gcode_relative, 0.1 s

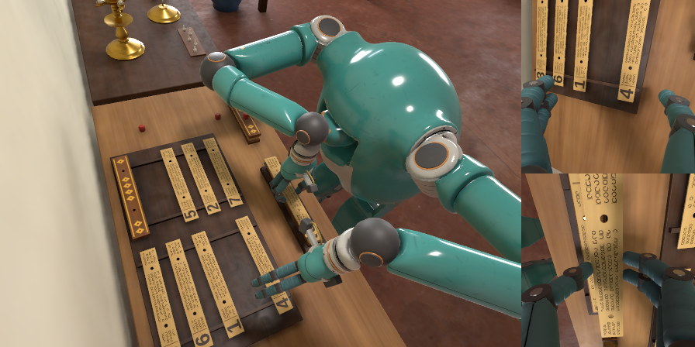R 305 73 80, 3 1 -100, 100 -3 3, 32, tips 0 -26 145, 12 24 146, -12 24 146. L 437 288 145, 34 -24 -91, -94 -8 -33, 122, tips 0 70 146, 12 -70 147, -12 -69 147. Base. Camera 644 445 793, -33 -51 -80, -91 41 11

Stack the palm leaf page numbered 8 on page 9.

T1 G91 G1 X-6.1 Y0.7 Z-1.1 A0.3 B0.0 C0.2 S17.6
T2 G91 G1 X15.7 Y-9.3 Z-5.8 A-0.7 B0.4 C-0.3 S105.4
T2 M100 (thumb) 0.0 -2.2 -0.2
T2 M100 (index) 0.0 2.5 -0.2
T2 M100 (middle) 0.0 2.8 -0.2
